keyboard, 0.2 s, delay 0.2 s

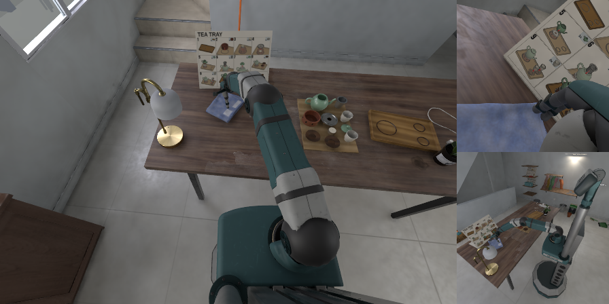R -18 774 787, 0 100 0, -23 0 97, 96, tips 15 -12 123, 21 106 124, 4 106 125. Base. Head 0 60. Camera 848, 0 87 50, 100 0 0

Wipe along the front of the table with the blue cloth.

> f18 s1
